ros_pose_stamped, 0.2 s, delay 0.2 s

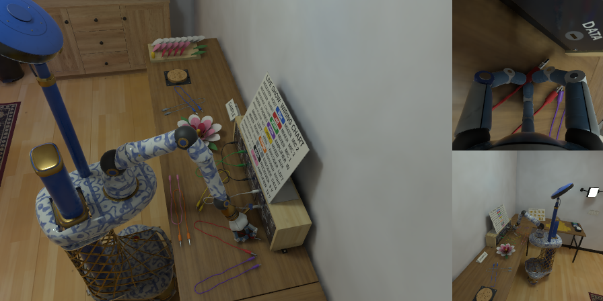R 488 -433 6, 36 -44 -82, -41 -87 28, 11, tips 0 -12 132, 15 8 132, -10 7 133. Base. Camera -64 -997 1430, 38 56 -74, 86 -52 5
pose: {position: {x: 0.4884, y: -0.4332, z: 0.0060}, orientation: {x: 0.938, y: -0.173, z: 0.229, w: 0.192}}
gripper: {position: 0.0111}
thumb: {thumb_x: 0.0000, thumb_y: -0.0116, thumb_z: 0.1320}
index: {index_x: 0.0147, index_y: 0.0085, index_z: 0.1322}
middle: {middle_x: -0.0098, middle_y: 0.0070, middle_z: 0.1327}
base: {forward: 0.0000, left: 0.0000, turn_left: 0.000}

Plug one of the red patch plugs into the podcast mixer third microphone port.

pose: {position: {x: 0.4897, y: -0.4335, z: 0.0099}, orientation: {x: 0.938, y: -0.173, z: 0.230, w: 0.191}}
gripper: {position: 0.0000}
thumb: {thumb_x: 0.0000, thumb_y: -0.0092, thumb_z: 0.1301}
index: {index_x: 0.0086, index_y: 0.0049, index_z: 0.1296}
middle: {middle_x: -0.0050, middle_y: 0.0025, middle_z: 0.1291}
